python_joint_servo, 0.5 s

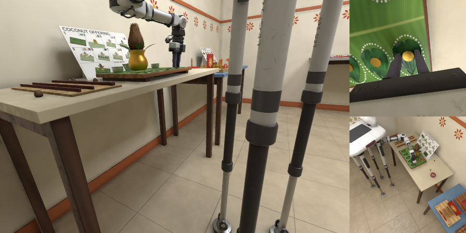R joints 30 92 96 96 96 86 -103, 383 -530 829, 12 -4 -99, -39 -92 -1, 31. Torso joints 601. Base. Camera 243 496 866, 15 -93 -33, -99 -14 -5
arm.servo_j([0.520, 1.598, 1.672, 1.674, 1.677, 1.509, -1.802])
arm.gripper.move(0.031)
torso.move(0.601)
base.move(0.000, 0.000, 0.000)

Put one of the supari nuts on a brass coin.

arm.servo_j([0.473, 1.619, 1.654, 1.742, 1.662, 1.517, -1.768])
arm.gripper.move(0.036)
